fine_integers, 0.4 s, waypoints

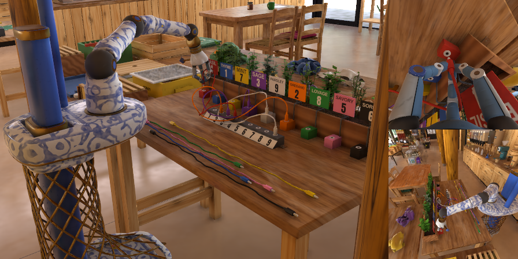R 691 234 914, 26 -6 -96, 96 7 25, 4, tips 0 -19 145, 6 3 146, -4 0 146. Base. Camera -532 -1471 1505, 52 77 -38, 82 -57 -4
69115,23380,91386,19851,21175,1952,380,0,-1928,14497,566,319,14614,-391,-25,14550,0,0,0

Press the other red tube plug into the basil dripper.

68843,23413,90415,19916,21259,1744,2470,0,295,13287,-2464,-1401,11978,2619,-1454,11926,-1,-10,-1
